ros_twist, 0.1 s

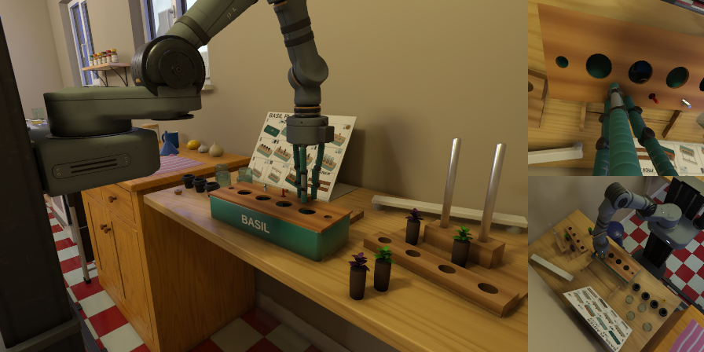R 478 -179 100, 0 0 -100, -82 57 0, 25. Base. Camera -111 -639 370, 66 69 -28, 72 -70 -2

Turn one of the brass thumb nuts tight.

twist: {linear: {x: 0.000, y: 0.000, z: 0.000}, angular: {x: 0.02, y: 0.01, z: -2.06}}
gripper: {position: 0.017}
cmd_vel: {linear: {x: 0.000, y: 0.000}, angular: {z: 0.00}}
